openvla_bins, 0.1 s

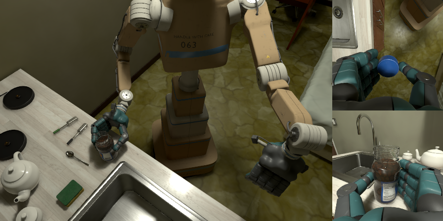R -275 154 1076, -24 82 -53, -97 -20 14, 68, tips 0 -51 180, 43 42 184, 14 42 184, -14 42 184, -43 42 184. L 361 236 862, -13 61 78, 54 -62 57, 56, tips 0 44 180, 43 -37 183, 14 -37 183, -14 -37 183, -43 -37 183. Camera 1027, -1 -60 -80

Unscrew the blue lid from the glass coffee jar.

128 128 128 128 128 128 87 128 128 128 128 128 128 128 128 128 128 128 128 128 128 128 128 128 128 128 128 128 67 128 128 128 128 128 128 128 128 128 128 128 128 128 128 128
